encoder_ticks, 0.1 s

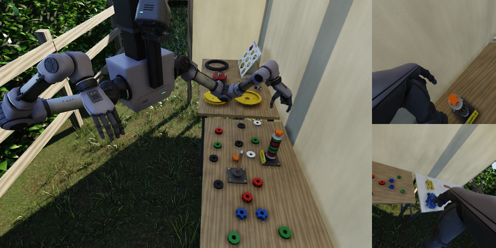R joints 50 98 125 -76 96 -145, 288 -345 1393, 0 0 -100, 100 0 0, 96, tips 15 -12 123, 26 105 124, 5 106 125, -16 106 122, -40 102 103. L joints 35 40 106 31 -104 30, 549 481 1198, 3 -8 -100, -92 -40 1, 46, tips 15 -4 125, 24 -88 127, 5 -44 74, -11 -40 65, -27 -38 59. Torso joints 541. Base. Camera 892 -581 1867, -56 56 -62, 71 71 0
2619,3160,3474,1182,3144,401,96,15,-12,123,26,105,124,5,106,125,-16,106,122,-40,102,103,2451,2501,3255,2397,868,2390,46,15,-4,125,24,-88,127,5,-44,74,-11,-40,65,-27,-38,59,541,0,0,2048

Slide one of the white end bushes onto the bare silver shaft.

2618,3161,3474,1182,3143,400,96,15,-12,123,26,105,124,5,106,125,-16,106,122,-40,102,103,2345,2572,3281,2407,940,2534,44,15,-5,125,25,-89,126,5,-43,74,-11,-40,65,-27,-37,59,541,0,0,2048
